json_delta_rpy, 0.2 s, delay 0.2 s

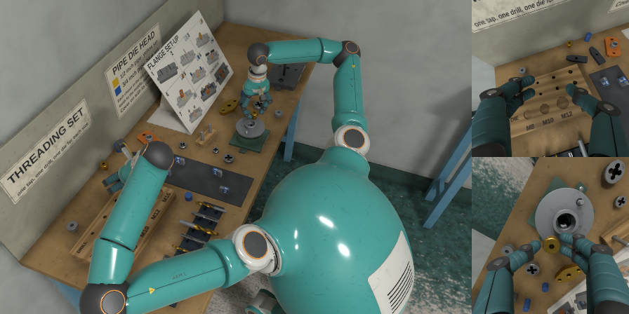R 456 -239 98, 0 1 -100, 52 86 0, 29, tips 0 -24 145, 12 23 147, -12 22 146. L 470 299 201, 65 11 -75, 1 -99 -14, 48, tips 0 33 145, 12 -32 146, -12 -32 147. Base. Camera -173 567 980, 45 -50 -74, -74 -67 0

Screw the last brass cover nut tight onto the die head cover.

{"right": {"position": {"x": 1.3, "y": -0.1, "z": 0.3}, "rotation": {"roll": 0.2, "pitch": 0.1, "yaw": 24.0}}}
